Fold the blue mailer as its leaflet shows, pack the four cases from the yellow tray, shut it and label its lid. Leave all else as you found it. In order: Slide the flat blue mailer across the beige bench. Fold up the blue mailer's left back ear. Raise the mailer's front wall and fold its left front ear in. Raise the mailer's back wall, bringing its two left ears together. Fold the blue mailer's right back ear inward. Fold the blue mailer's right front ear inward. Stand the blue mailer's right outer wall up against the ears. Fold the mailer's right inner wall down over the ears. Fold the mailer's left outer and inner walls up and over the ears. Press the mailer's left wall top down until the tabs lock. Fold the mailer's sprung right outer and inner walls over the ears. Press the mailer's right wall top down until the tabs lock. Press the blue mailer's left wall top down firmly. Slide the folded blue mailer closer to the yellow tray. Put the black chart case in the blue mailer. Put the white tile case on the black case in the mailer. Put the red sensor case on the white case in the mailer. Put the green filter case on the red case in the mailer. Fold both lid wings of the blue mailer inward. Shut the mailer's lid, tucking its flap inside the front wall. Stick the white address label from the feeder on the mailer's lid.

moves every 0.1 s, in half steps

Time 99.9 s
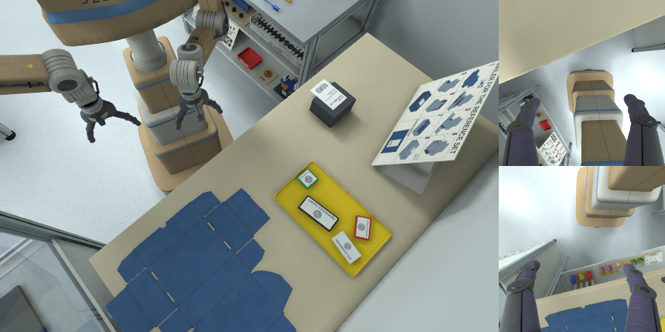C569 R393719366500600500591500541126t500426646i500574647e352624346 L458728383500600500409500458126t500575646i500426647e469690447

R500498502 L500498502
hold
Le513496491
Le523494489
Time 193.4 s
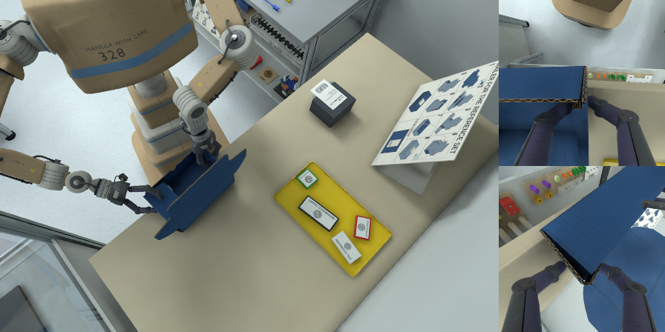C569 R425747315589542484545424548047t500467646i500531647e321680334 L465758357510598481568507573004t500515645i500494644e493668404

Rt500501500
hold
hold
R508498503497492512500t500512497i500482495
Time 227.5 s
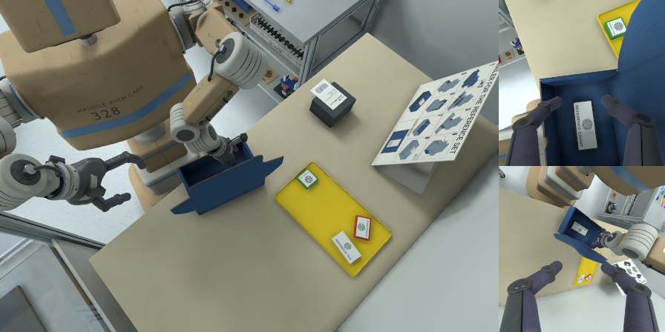C569 R440656303538587531547453575060t500461646i500538647e360610300 L495734351538592513536499407060t500539646i500462647e498632365

L611496563501518494500
L611496563501518492500
L613496564501518492500
L614496558501520494500
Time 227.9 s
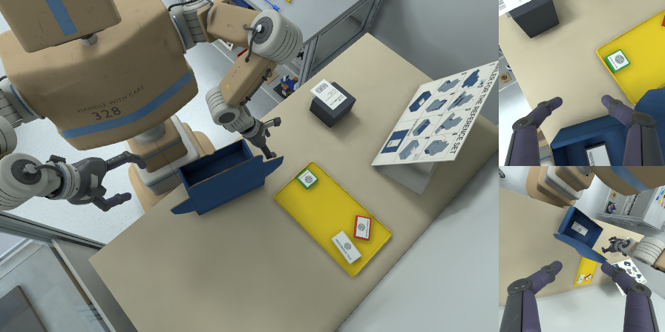C569 R440656304538587531547453575060t500461646i500538647e360610300 L520734364543590508523498403060t500539646i500462647e516631380

L616496538501520492500
L622496508501522492500
L619496478501524492500e552540573
L616496455499524490500e542554553
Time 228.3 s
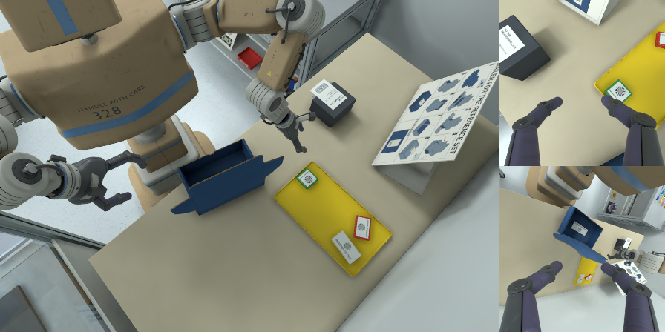C569 R440656304538587531547453575060t500461646i500538647e360610300 L543734368547588502508498400060t500539646i500462647e530635400

L615498445499522490500e532560534
L612496441499522490500e522556517
R496498502 L612496439497524490500e517556508
L614496439497524490500e512558497
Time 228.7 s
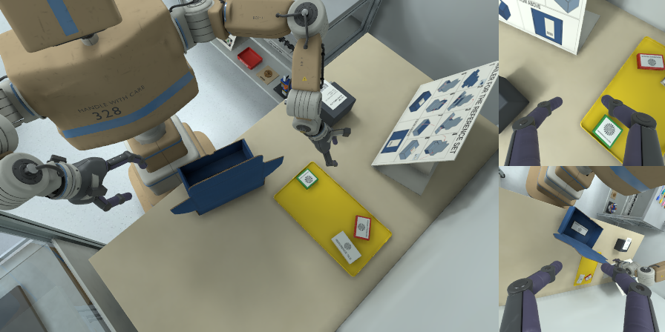C569 R440656304538587531547453575060t500461646i500538647e360610300 L572734355552585494489499401060t500539646i500462647e536647405

L614496441499522492500e501544478
L612496441497522492500e493536457
L584494450497520492500e489528456
L537494474e493518477
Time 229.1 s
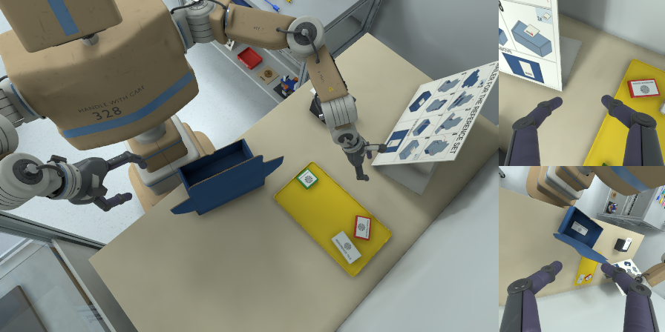C569 R440657303538587531547453575060t500461646i500538647e360610300 L596734343554583486474501403060t500539646i500462647e535655398

hold
hold
hold
hold
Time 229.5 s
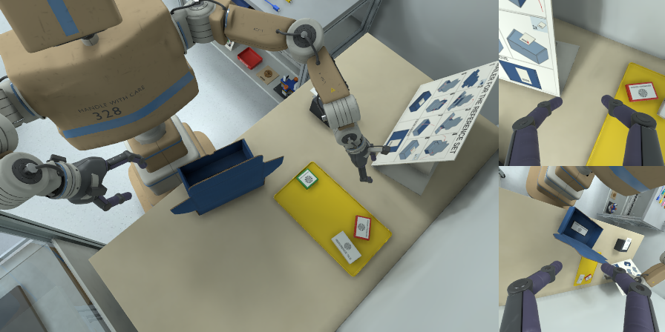C569 R440656304538587531547453575060t500461646i500538647e360610300 L597734342555582485473500404060t500539646i500462647e535656398

L496496498
L493494495
hold
L494496499
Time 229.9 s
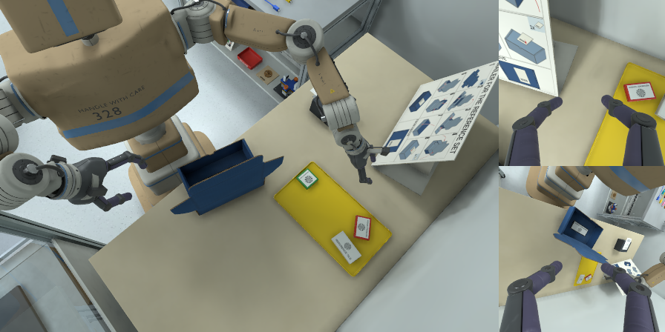C569 R440656304537587531547453575060t500461646i500538647e360610300 L596734341555582484473500404060t500539646i500462647e535656398

hold
hold
hold
B499501498
B497506491
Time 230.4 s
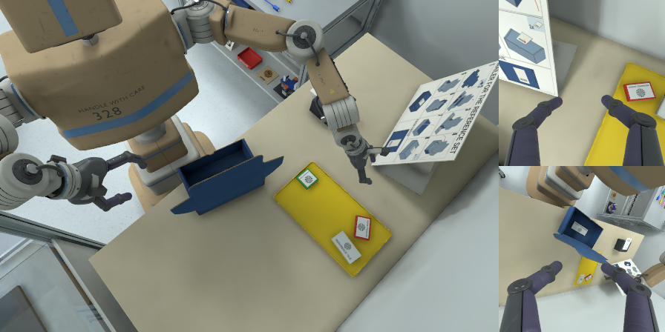C569 R440656304538587531547453575060t500461646i500538647e360610301 L596734341555582484472500404060t500539646i500462647e535656398

B493514482
B488521472
L499496506 B484528462
B481534453
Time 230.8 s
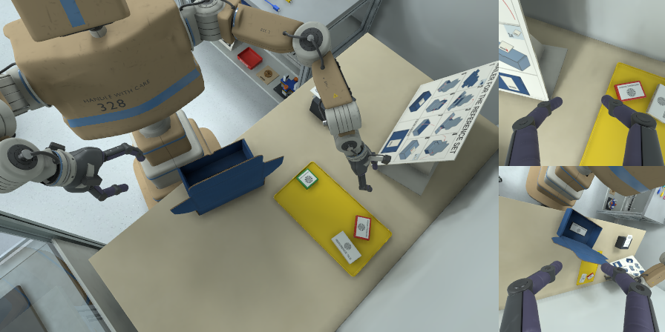C569 R437656310540587528553453571060t500461646i500538647e358610313 L596734334554582480465500407060t500539646i500462647e540656396

B479540446
B477544441
B475548436
B473552431
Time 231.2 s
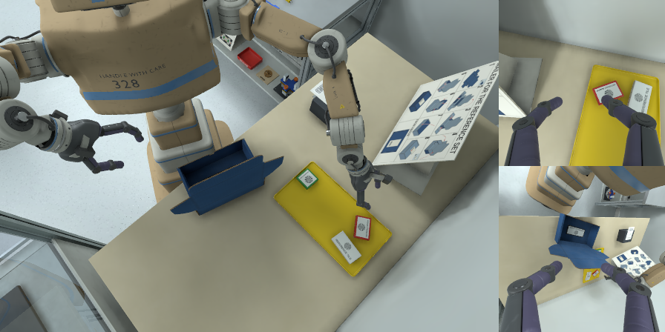C569 R434657323545587520565453560060t500461646i500538647e356610341 L594734318549582471448500415060t500539646i500462647e550656389

B473551431
B473552431
B474551433
B475548436
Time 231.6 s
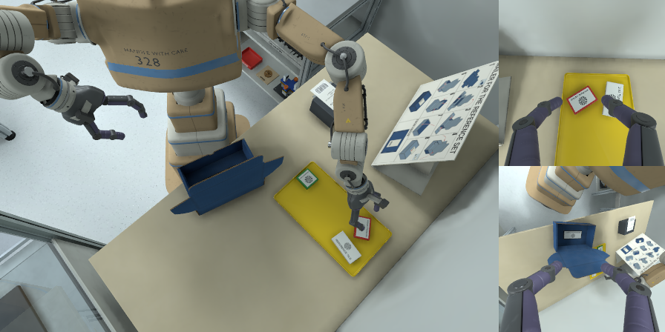C569 R433656339548587510576453545060t500461646i500538647e361610373 L589734301542582461431500427060t500539646i500462647e560656379

B477543443
B479539447
B483532456
B486527464
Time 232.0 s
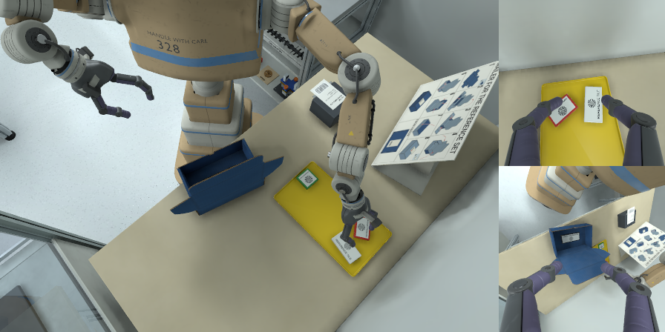C569 R435656352549587502582453533060t500461646i500538647e368610396 L583734289535582455421500439060t500539646i500462647e566656371

B489519474
B493511485
hold
hold
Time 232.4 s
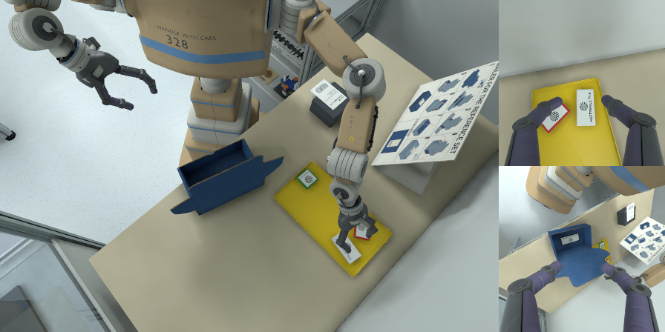C569 R436656356549587500584453528060t500461646i500538647e372610404 L580734285533582453418500443060t500539646i500462647e568656368

hold
hold
hold
L500496504
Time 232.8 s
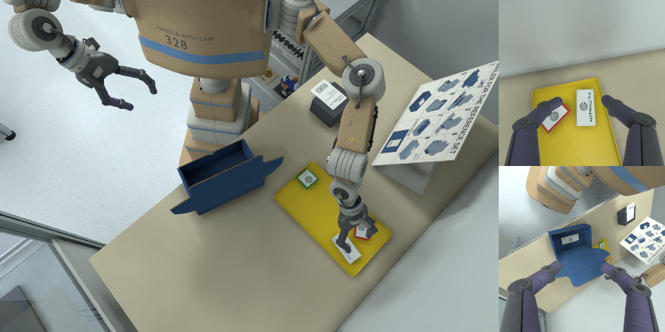C569 R436656355549587500584453528060t500461646i500538647e372610404 L580734285533582453418500443060t500539646i500462647e569656368

hold
hold
hold
hold
